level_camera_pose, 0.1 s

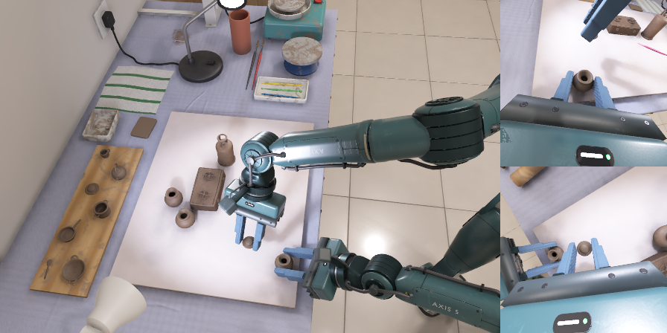R -47 774 388, -17 91 -38, -91 0 42, 28. L 28 823 360, -79 49 36, 42 1 91, 38. Camera 854, -5 80 60, 100 6 0
R488694347483591462409500542028 L507706340421549536542501591038

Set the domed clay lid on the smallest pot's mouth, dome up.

R498693347489591460404500527027 L507706340421550536542501591037
